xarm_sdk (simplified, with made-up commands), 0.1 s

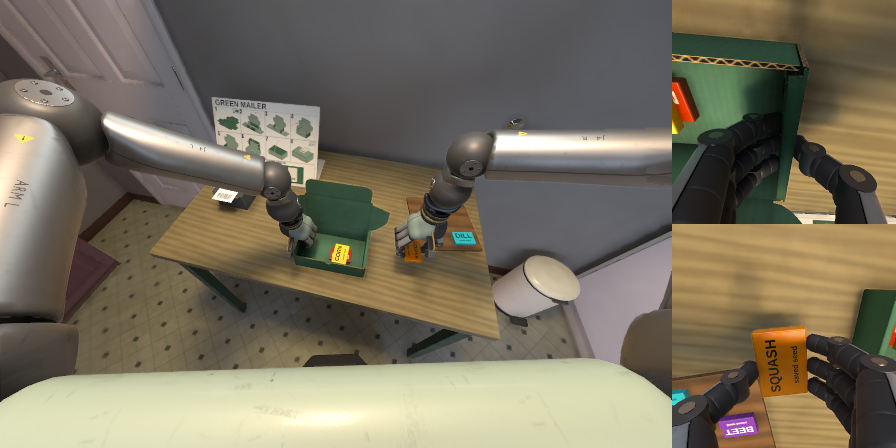R 444 -229 912, 1 4 -100, 12 99 4, 42, tips 0 -32 144, 23 28 146, 0 28 146, -23 28 146. L 528 94 848, 25 -6 -97, 23 97 0, 3, tips 0 12 145, 23 -9 146, 0 -9 146, -23 -9 146. Base. Camera 128 -3 1460, 59 -2 -80, -3 -100 0
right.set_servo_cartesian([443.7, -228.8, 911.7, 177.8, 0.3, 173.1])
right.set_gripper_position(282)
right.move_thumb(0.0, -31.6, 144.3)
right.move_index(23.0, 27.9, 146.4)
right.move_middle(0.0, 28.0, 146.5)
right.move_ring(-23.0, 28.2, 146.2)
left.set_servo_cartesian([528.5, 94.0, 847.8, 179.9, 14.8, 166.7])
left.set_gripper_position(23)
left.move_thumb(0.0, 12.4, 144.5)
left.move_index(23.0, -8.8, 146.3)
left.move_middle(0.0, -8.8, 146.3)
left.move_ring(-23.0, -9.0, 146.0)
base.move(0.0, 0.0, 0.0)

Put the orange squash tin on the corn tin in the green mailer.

right.set_servo_cartesian([440.4, -169.2, 910.8, 177.8, -0.2, 170.6])
right.set_gripper_position(185)
right.move_thumb(0.0, -19.1, 141.2)
right.move_index(23.0, 21.5, 144.6)
right.move_middle(0.0, 21.6, 144.6)
right.move_ring(-23.0, 21.8, 144.7)
left.set_servo_cartesian([528.6, 94.0, 847.8, 179.9, 14.8, 166.7])
left.set_gripper_position(0)
left.move_thumb(0.0, -14.3, 129.6)
left.move_index(23.0, 5.6, 139.7)
left.move_middle(0.0, 7.2, 139.3)
left.move_ring(-23.0, 4.0, 139.8)
